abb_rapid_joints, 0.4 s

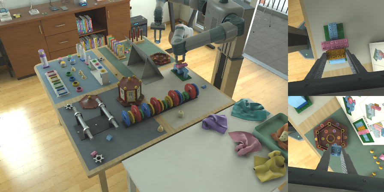R joints 87 64 -98 129 -98 83 3, 457 -322 974, 0 0 -100, 89 -46 0, 31. L joints 77 2 -102 119 79 -93 40, 344 -46 906, -4 17 -99, 98 19 0, 63. Torso joints 781. Base. Camera 1176 1614 2024, -22 -74 -64, -96 29 0
T_ROB_R: MoveAbsJ [87.3,64.2,-97.9,129.2,-97.6,82.5,3.0], vmax, fine, tool0;
T_ROB_R: g_MoveTo 30.5;
T_ROB_L: MoveAbsJ [77.5,1.6,-101.9,119.4,79.4,-93.1,40.3], vmax, fine, tool0;
T_ROB_L: g_MoveTo 62.9;
Set_torso [781.0];
Set_base [0.0,0.0,0.0];

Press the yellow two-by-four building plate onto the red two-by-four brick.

T_ROB_R: MoveAbsJ [87.3,64.2,-97.9,129.2,-97.6,82.5,2.9], vmax, fine, tool0;
T_ROB_R: g_MoveTo 0.4;
T_ROB_L: MoveAbsJ [77.0,1.4,-102.5,118.8,78.6,-92.7,39.7], vmax, fine, tool0;
T_ROB_L: g_MoveTo 52.9;
